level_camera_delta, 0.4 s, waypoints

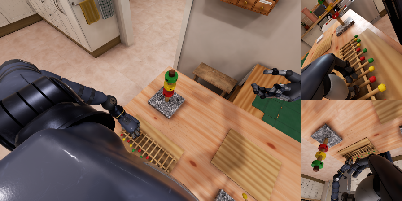R 378 346 289, -93 0 36, -11 95 -29, 42, tips 15 18 125, 24 76 126, 7 75 125, -9 40 66, -21 39 59. L -97 709 211, 15 98 -12, -76 19 62, 12, tips 15 -34 125, 24 -61 125, 6 -60 125, -10 -40 66, -22 -39 60. Base. Head 38 59. Camera 762, 0 86 51, 100 0 0

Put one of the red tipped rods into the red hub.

R500500500t500499499i500501500r500500500l500500500 L498524501500501501499t500499499i500500500m500500500r500500500l500500500 B500500500
